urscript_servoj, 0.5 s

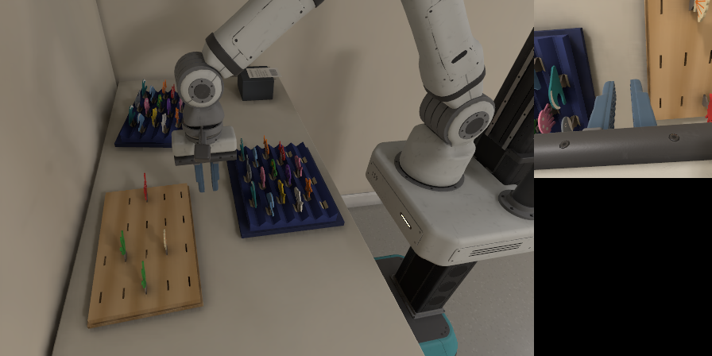R joints -3 31 100 0 50 -87, 599 27 120, -1 -1 -100, 100 1 -1, 15. Torso joints 503. Base. Camera 621 550 590, -20 -73 -65, -97 22 6
servoj([-0.0534, 0.5380, 1.7462, -0.0073, 0.8696, -1.5187])
rq_move(219)
set_torso([0.503])
set_base([0.000, 0.000, 0.0000])

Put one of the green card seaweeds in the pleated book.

servoj([-0.1227, 0.8082, 1.2688, -0.0100, 1.0703, -1.4663])
set_base([0.000, 0.000, 0.0003])
